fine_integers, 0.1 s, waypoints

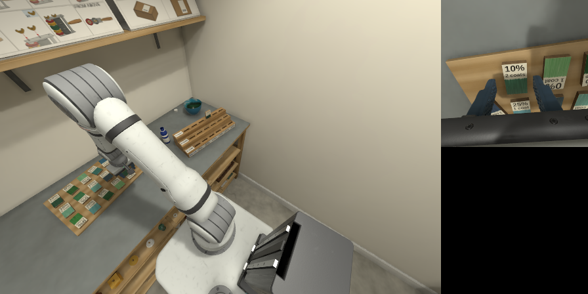R 598 35 898, 25 1 -97, -5 100 0, 52. Base. Camera -32 87 1574, 37 -53 -76, -82 -57 0
59829,3502,89810,-672,28834,94,5203,0,0,0

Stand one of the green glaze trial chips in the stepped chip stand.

59829,3502,87810,-555,28852,191,5203,-61,-1,1
